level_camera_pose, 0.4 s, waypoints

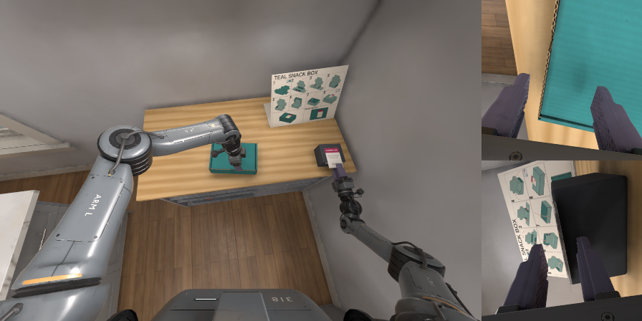R 505 798 273, -5 7 100, 1 100 -7, 32. L -7 752 282, 17 98 -9, 2 9 100, 64. Base. Head 0 69. Camera 875, 0 93 36, 100 0 0
R626699318495507600501600493032 L498688321517598491502509600064 B500500500 E500500

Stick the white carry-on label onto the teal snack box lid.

R626699319495507600501600493032 L498688320517598491503509600064
